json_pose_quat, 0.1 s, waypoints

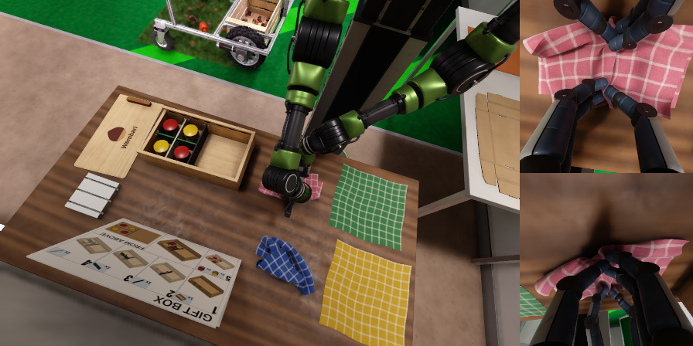R 457 -120 20, -25 -8 -97, 6 -100 7, 0, tips 0 -4 146, 12 7 147, -12 3 146. L 381 -123 21, 28 8 -96, 6 -100 -7, 0, tips 0 5 146, 12 -7 147, -12 -9 147. Base. Camera 777 -179 813, -41 -8 -91, -34 94 7
{"right": {"position": [0.457, -0.120, 0.020], "rotation": [0.037, 0.991, 0.024, -0.126], "gripper": 0.000, "thumb": [0.000, -0.004, 0.146], "index": [0.012, 0.007, 0.147], "middle": [-0.012, 0.003, 0.146]}, "left": {"position": [0.381, -0.123, 0.021], "rotation": [0.036, -0.989, -0.024, -0.142], "gripper": 0.000, "thumb": [0.000, 0.005, 0.146], "index": [0.012, -0.007, 0.147], "middle": [-0.012, -0.009, 0.147]}, "base": [0.000, 0.000, 0.000]}

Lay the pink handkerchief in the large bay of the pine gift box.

{"right": {"position": [0.458, -0.120, 0.020], "rotation": [0.036, 0.992, 0.020, -0.120], "gripper": 0.001, "thumb": [0.000, 0.012, 0.138], "index": [0.012, -0.006, 0.142], "middle": [-0.012, -0.007, 0.142]}, "left": {"position": [0.380, -0.123, 0.020], "rotation": [0.037, -0.989, -0.020, -0.139], "thumb": [0.000, -0.012, 0.138], "index": [0.012, 0.007, 0.141], "middle": [-0.012, 0.004, 0.142]}}
